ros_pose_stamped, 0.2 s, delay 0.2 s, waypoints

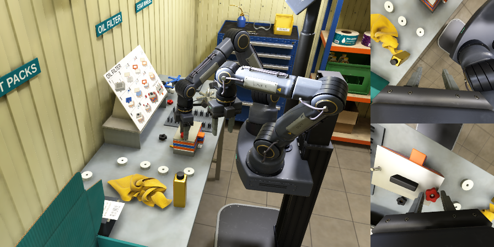R 422 77 114, 1 1 -100, -44 90 1, 43. L 251 270 280, 1 0 -100, -87 -49 -1, 52. Base. Camera 244 1238 918, 12 -83 -54, -99 -16 2
right_pose: {position: {x: 0.4225, y: 0.0774, z: 0.1145}, orientation: {x: -0.225, y: 0.974, z: 0.005, w: 0.007}}
right_gripper: {position: 0.0427}
left_pose: {position: {x: 0.2512, y: 0.2698, z: 0.2803}, orientation: {x: -0.864, y: 0.503, z: -0.001, w: 0.003}}
left_gripper: {position: 0.0519}
base: {forward: 0.0000, left: 0.0000, turn_left: 0.000}

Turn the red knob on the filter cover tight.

right_pose: {position: {x: 0.4210, y: 0.0778, z: 0.1146}, orientation: {x: -0.443, y: 0.897, z: 0.003, w: 0.008}}
left_pose: {position: {x: 0.2514, y: 0.2695, z: 0.2800}, orientation: {x: -0.864, y: 0.503, z: -0.001, w: 0.003}}
base: {forward: -0.0005, left: 0.0009, turn_left: 0.001}
